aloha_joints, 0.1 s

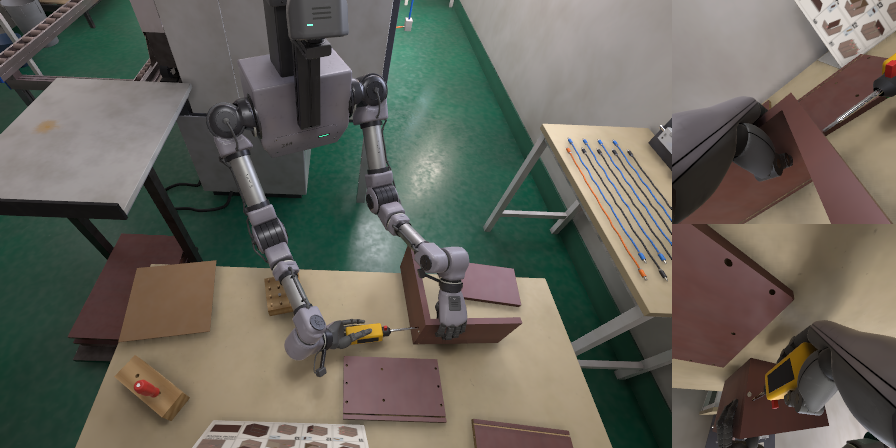R joints 39 -4 53 54 -88 123, 625 -19 849, 31 95 2, -38 15 -91, 31, tips -6 25 120, 22 66 124, 5 76 126, -13 72 122, -32 66 109. L joints 35 -4 72 14 -64 -24, 688 185 868, 14 -5 -99, -91 39 -15, 11, tips 11 -36 123, 22 -61 125, 5 -62 125, -12 -62 122, -32 -64 109. Torso joints 445. Base. Camera 891 -275 1855, -55 27 -79, 40 92 3
[0.604, -0.070, 1.261, 0.238, -1.122, -0.412, 0.11, 0.011, -0.036, 0.123, 0.022, -0.061, 0.125, 0.005, -0.062, 0.125, -0.012, -0.062, 0.122, -0.032, -0.064, 0.109, 0.677, -0.074, 0.929, 0.950, -1.534, 2.138, 0.32, -0.006, 0.025, 0.120, 0.022, 0.066, 0.124, 0.005, 0.076, 0.126, -0.013, 0.072, 0.122, -0.032, 0.066, 0.109, 0.445, 0.000, 0.000, 0.000]

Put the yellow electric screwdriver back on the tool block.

[0.608, -0.068, 1.235, 0.242, -1.123, -0.410, 0.00, 0.024, -0.088, 0.085, 0.019, -0.030, 0.109, 0.005, -0.044, 0.117, -0.011, -0.054, 0.119, -0.032, -0.060, 0.109, 0.663, -0.060, 0.947, 0.976, -1.544, 2.136, 0.16, 0.017, 0.078, 0.092, 0.020, 0.037, 0.111, 0.005, 0.053, 0.118, -0.012, 0.065, 0.120, -0.032, 0.066, 0.109, 0.444, 0.000, 0.000, 0.000]
